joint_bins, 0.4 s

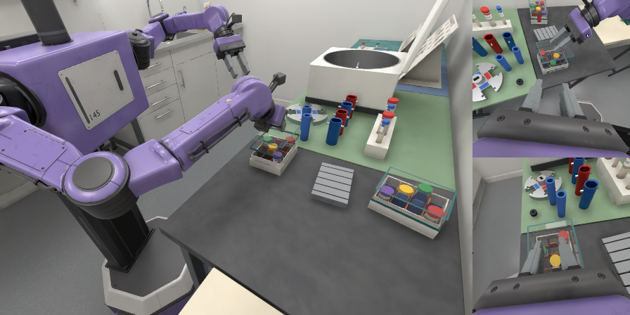R joints 72 12 109 78 61 66 -32, 577 138 128, 21 67 -71, 95 -30 0, 31. L joints 70 106 122 134 100 61 -36, 431 289 235, 50 -50 -71, -70 -71 0, 36. Torso joints 715. Camera 643 -482 482, -25 76 -61, 96 26 -6

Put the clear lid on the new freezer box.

125 127 127 127 129 126 125 0 128 128 128 128 128 128 128 98 128
